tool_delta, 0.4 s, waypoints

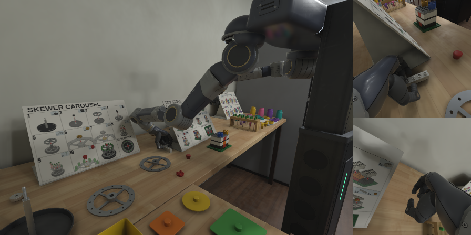R 282 177 1263, 0 100 0, -53 0 85, 5, tips 18 32 107, 18 62 108, 7 44 74, -10 40 66, -21 39 60. L -50 365 860, 27 91 -30, -74 0 -67, 14, tips 17 -26 106, 18 -68 108, 6 -44 74, -10 -40 65, -22 -39 59. Base. Camera 373, 1 21 98, 100 -2 0

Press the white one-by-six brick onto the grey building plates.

R500500500500500500501t500500500i500499500m500500500r500500500l500500500 L499500503500500500493t500495500i500505500m500500500r500500501l500500500
